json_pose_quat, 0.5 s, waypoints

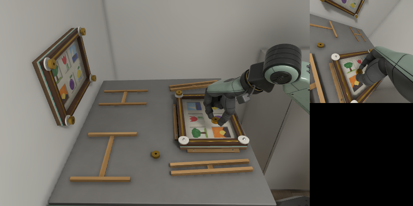R 468 284 864, 4 0 -100, 99 -11 4, 8, tips 19 38 148, 21 76 150, 8 54 76, -14 52 68. Base. Camera 186 765 1306, 63 -52 -58, -66 -75 -4
{"arm": {"position": [0.468, 0.284, 0.864], "rotation": [0.012, 0.746, 0.666, 0.015], "gripper": 0.008, "thumb": [0.019, 0.038, 0.148], "index": [0.021, 0.076, 0.150], "middle": [0.008, 0.054, 0.076], "ring": [-0.014, 0.052, 0.068]}, "base": [0.000, 0.000, 0.000]}

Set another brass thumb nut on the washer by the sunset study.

{"arm": {"position": [0.381, 0.259, 0.851], "rotation": [0.011, 0.730, 0.683, 0.010], "gripper": 0.000, "thumb": [0.021, 0.049, 0.146], "index": [0.023, 0.066, 0.147], "middle": [0.008, 0.053, 0.076], "ring": [-0.014, 0.051, 0.068]}}
